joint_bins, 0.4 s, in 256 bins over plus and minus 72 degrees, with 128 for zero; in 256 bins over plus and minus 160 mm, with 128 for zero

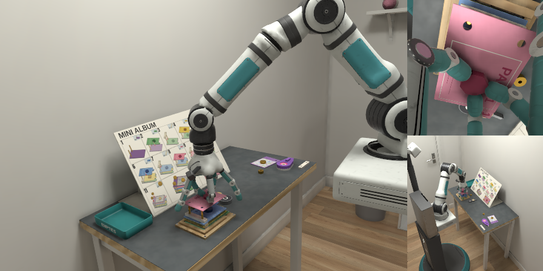R joints -35 31 103 0 47 76, 500 305 876, 0 -1 -100, 75 -66 0, 24, tips 0 -20 132, 96 -31 143, 11 15 132, -13 17 133, -89 -29 145. Torso joints 630. Base. Camera -28 1002 1339, 58 -76 -29, -81 -58 -7

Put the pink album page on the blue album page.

128 129 127 128 128 127 15 128 128 128 128 128 128 128 128 128 128 128 128 128 128 128 128 128 128 128
